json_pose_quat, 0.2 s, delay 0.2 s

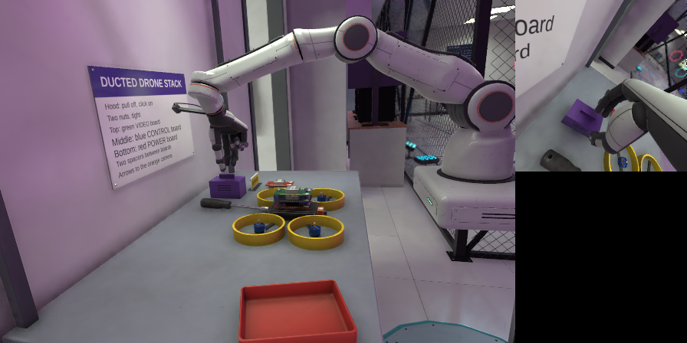R 786 -67 993, 1 -3 -100, -3 -100 3, 46, tips 21 33 176, 34 100 178, 9 100 178, -14 56 93, -30 56 84. Base. Camera 384 887 1215, 28 -93 -25, -96 -27 -8
{"arm": {"position": [0.786, -0.067, 0.993], "rotation": [0.013, 1.000, -0.015, 0.003], "gripper": 0.046, "thumb": [0.021, 0.033, 0.176], "index": [0.034, 0.100, 0.178], "middle": [0.009, 0.100, 0.178], "ring": [-0.014, 0.056, 0.093], "little": [-0.030, 0.056, 0.084]}, "base": [0.000, 0.000, 0.000]}

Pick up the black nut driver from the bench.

{"arm": {"position": [0.748, 0.010, 0.989], "rotation": [0.014, 0.999, -0.039, 0.000], "middle": [0.009, 0.101, 0.178], "little": [-0.030, 0.056, 0.085]}}
